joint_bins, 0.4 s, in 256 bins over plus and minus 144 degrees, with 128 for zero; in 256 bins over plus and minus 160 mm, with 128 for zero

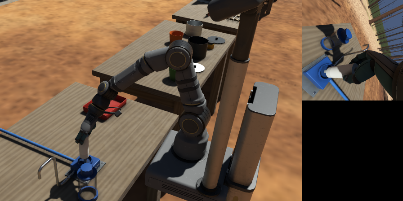R joints 3 13 14 120 56 35 -127, 447 169 169, 31 -1 -95, 4 100 0, 31, tips 13 16 105, 18 59 106, 3 60 105. Torso joints 567. Base. Camera -116 993 1003, 28 -79 -55, -92 -38 7

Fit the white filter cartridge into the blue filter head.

129 130 129 129 132 127 123 52 128 124 129 128 131 129 128 129 128 128 128 128 128
